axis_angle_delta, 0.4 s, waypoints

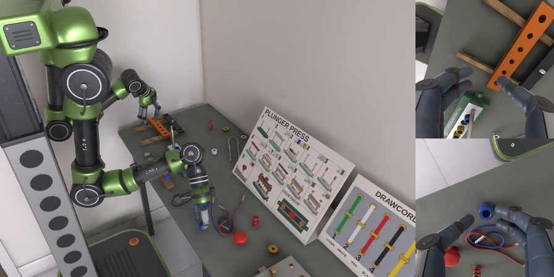R 299 -384 826, 0 0 -100, 26 97 0, 30, tips 0 -24 145, 12 23 146, -12 24 146. L 365 209 886, 0 0 -100, 92 40 0, 35, tips 0 27 145, 12 -26 147, -12 -26 147. Base. Camera -43 -1072 1679, 39 72 -57, 87 -50 -4

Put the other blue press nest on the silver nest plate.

right position: 0.0 0.0 -1.6; rotation: -0.02 0.07 -1.00 0.5; gripper: 3.1; thumb: 0.0 -0.1 0.0; index: 0.0 0.1 0.0; middle: 0.0 0.0 0.1
left position: 0.0 0.0 0.0; gripper: 3.6; thumb: 0.0 0.0 0.0; index: 0.0 0.0 0.0; middle: 0.0 0.0 0.0
base: 0.0 0.0 0.0
